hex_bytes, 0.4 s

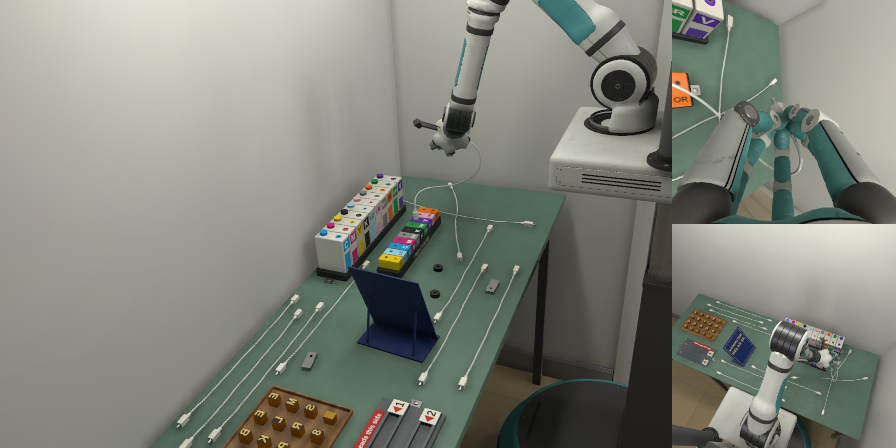R 253 720 1755, -1 61 79, 97 -20 16, 4, tips 0 -8 142, 12 -4 150, 9 7 144, -8 7 144, -11 -4 150. Base. Camera 1775, -5 48 88, 99 10 0

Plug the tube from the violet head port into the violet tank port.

8866FB7E99058934BDFFF800800800800800800800800800800800800800800800800800800
